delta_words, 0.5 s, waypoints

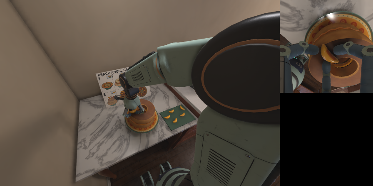R -44 492 334, 0 100 0, 67 0 74, 32, tips 0 -25 132, 21 12 133, -21 12 133. Base. Camera 650, 0 69 72, 100 0 0

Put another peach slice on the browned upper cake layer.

R up 18 open 12t500494500i506504500m494504500 B499500500
